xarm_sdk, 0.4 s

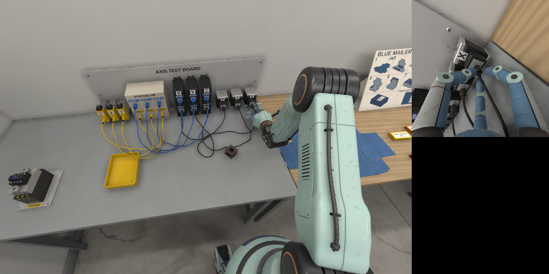R 657 -146 891, 96 0 -26, -26 2 -96, 20, tips 0 -17 146, 16 9 146, -16 9 147. Base. Head -8 54. Camera 43 200 1542, 58 -8 -81, -14 -99 0
arm.set_servo_cartesian([657.0, -146.0, 891.3, -105.4, 0.9, -90.0])
arm.set_gripper_position(119)
arm.move_thumb(0.0, -17.1, 146.3)
arm.move_index(16.1, 9.4, 146.5)
arm.move_middle(-15.7, 9.0, 146.6)
base.move(0.0, 0.0, 0.0)
head.move(-8.0, 53.9)

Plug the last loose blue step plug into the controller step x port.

arm.set_servo_cartesian([657.2, -145.7, 891.6, -105.4, 0.9, -90.0])
arm.set_gripper_position(42)
arm.move_thumb(0.0, -9.6, 146.5)
arm.move_index(10.2, 5.4, 146.5)
arm.move_middle(-10.6, 6.2, 146.5)
base.move(0.2, 0.0, 0.0)
